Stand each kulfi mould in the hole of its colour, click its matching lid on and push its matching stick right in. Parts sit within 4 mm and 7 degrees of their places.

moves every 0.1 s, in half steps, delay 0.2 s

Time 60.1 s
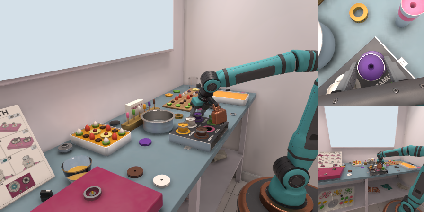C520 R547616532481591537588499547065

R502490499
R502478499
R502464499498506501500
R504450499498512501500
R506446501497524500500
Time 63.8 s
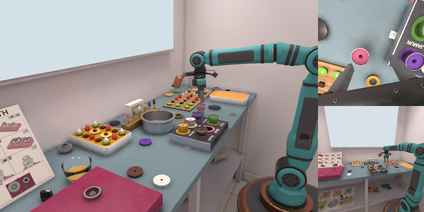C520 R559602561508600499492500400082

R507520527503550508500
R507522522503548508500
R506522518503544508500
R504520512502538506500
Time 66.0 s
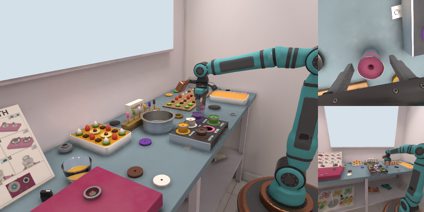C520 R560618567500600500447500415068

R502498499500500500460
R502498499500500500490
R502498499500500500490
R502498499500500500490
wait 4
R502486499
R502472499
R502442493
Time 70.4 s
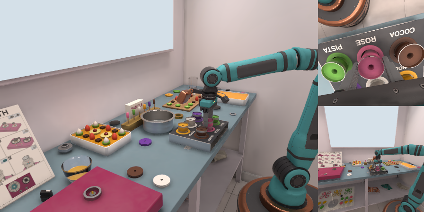C520 R557615500500600500447500415052

hold
hold
R502500499500500500513
hold
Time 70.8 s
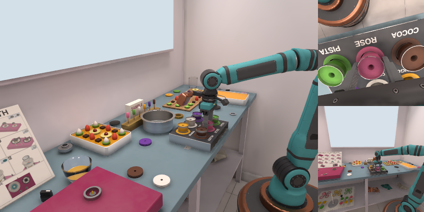C520 R557616500500600500447500415052

hold
hold
R503492500
R503480500
R502462499
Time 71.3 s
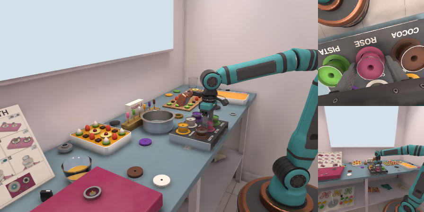C520 R556617500500600500447500415065

R502442496
R493434483
R477436462
R458452434
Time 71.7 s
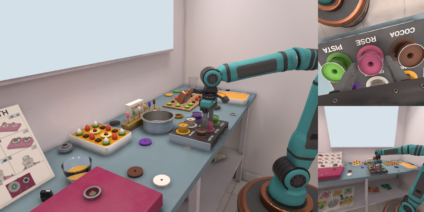C520 R556609500500600500447500415065

R441470410
R432486391
R426498383
R425502381500500500520
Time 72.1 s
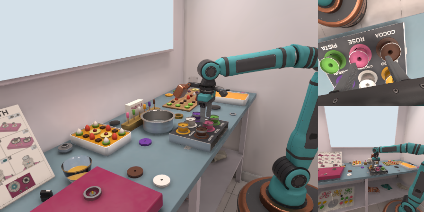C520 R549603490500600500447500415065

R425504381
R425506381
R425506381
R425506381
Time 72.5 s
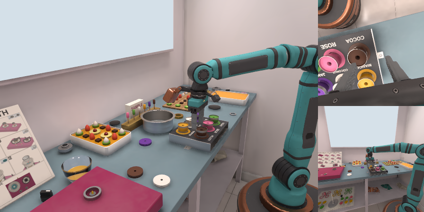C520 R536604471500600501447501415065

R425506381
R425506381
R425508381
R425514381
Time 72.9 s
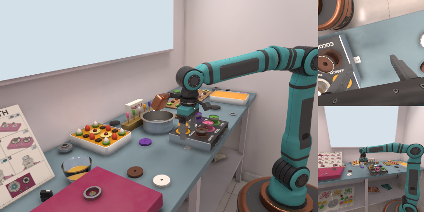C520 R523605452500600501447501415085

R426520383
R428532386
R431544389
R440560402
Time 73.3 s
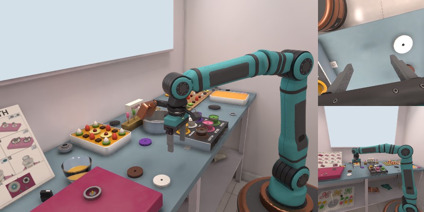C520 R510608433500600501447501415085

R452574421
R467574445
R482562469
R492542486
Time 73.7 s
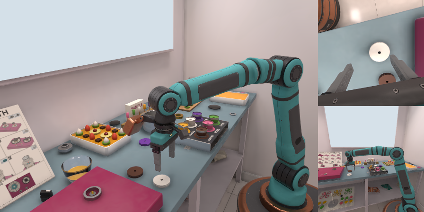C520 R500620417501600501447501415085

hold
hold
hold
hold
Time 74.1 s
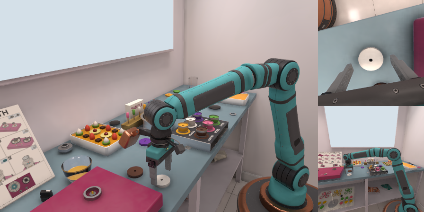C520 R498625415500600500447500415085

R503502500
R504508499
R504516499
R503522498
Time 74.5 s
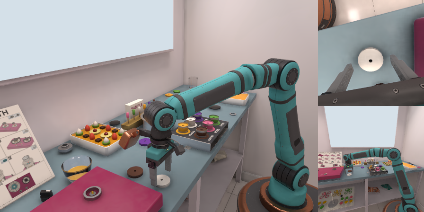C520 R498626415500600500447500415085

R502522499
R502518499
hold
hold
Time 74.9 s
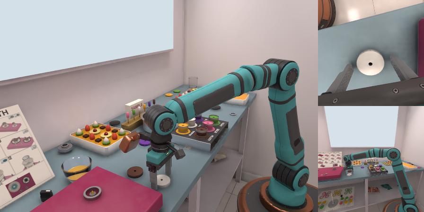C520 R498630415500600500447500415085

R503498500
R503498500500500500460
R503498500500500500460
R503498500500500500460
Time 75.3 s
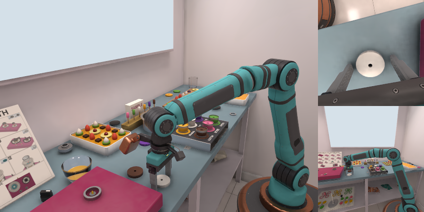C520 R498630415500600500447500415073

R503496500500500500490
R503496500500500500490
R503496500500500500490
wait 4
R503486500
R503468500
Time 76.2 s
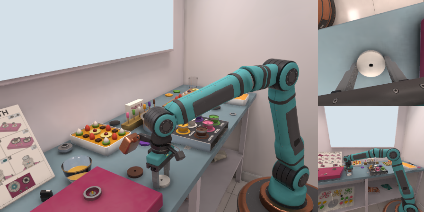C520 R498630415500600500447500415060

R506438508498496501500
R511414522498492501500
R521402552500486500500
R531402579500484500500
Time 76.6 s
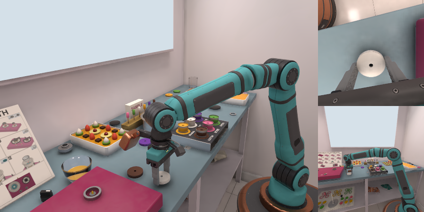C520 R499621417500600500449500414060

R543418605500482500500
R548436619500482500500
R552454628501482502500
R553466632501480502500
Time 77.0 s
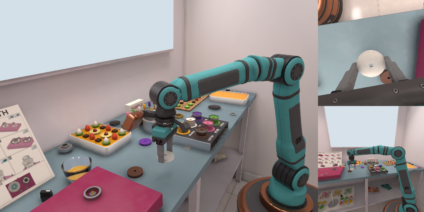C520 R505609431500600499457499410060

R553476635503480500500
R554482637502482499500
R554486637502482499500
R555488636500482500500
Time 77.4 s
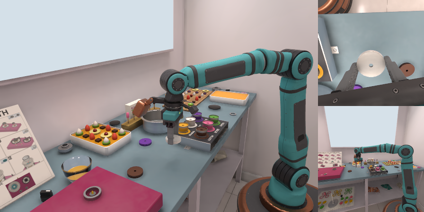C520 R514605455500600500468500405060

R555490636501480502500
R555490636501480502500
R554490637503482500500
R554490637502482499500
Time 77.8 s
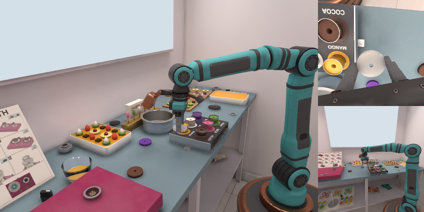C520 R522604474500600499477499403060

R554490637502482499500
R555492636502482499500
R552498628501482502500
R547508614501484502500
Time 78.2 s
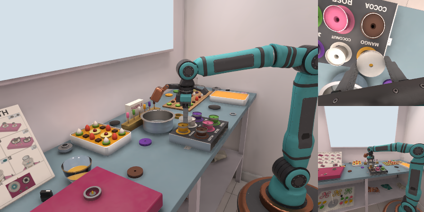C520 R531602499500600499488500401060

R535518584501488502500
R521526552502492499500
R511520524502494499500
hold
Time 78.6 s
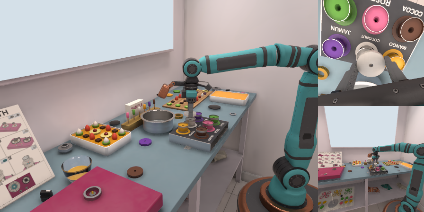C520 R537605512500600500495500400060

hold
hold
hold
R503506500
R503514500
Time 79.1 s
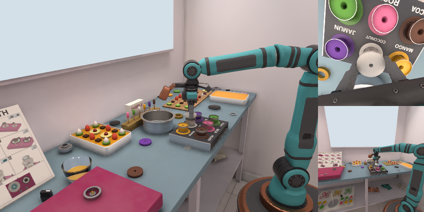C520 R537607513500600500496500400060

R503522500
R503526500
R503528500
R503530500
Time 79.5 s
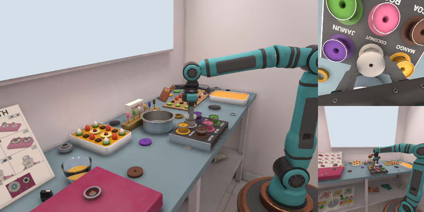C520 R537610513500600500496500400060

R503528500
R503528500
R503530500
hold
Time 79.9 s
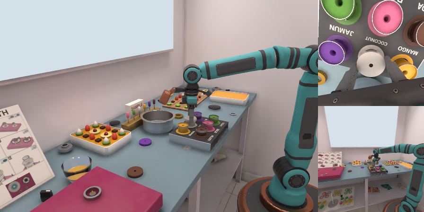C520 R537612513500600500496500400060

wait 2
R503514500
R503502500500500500511
R503500500
R503498500
hold
R503490498
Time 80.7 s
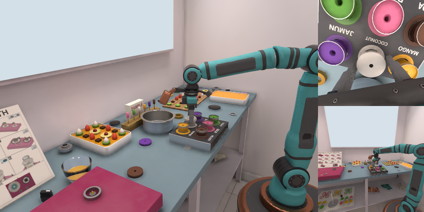C520 R537613513500600500496500400071

R502482499
R500468497
R493450488500504500500
R481440471500508500500
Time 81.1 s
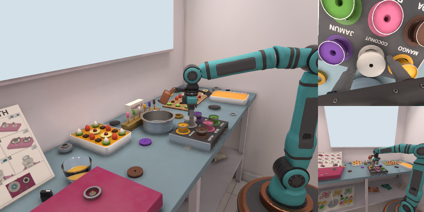C520 R537611513500600500496500400071

R460448443500512500500
R440464415500516500500
R423482393500518500500
R416496383500518500500
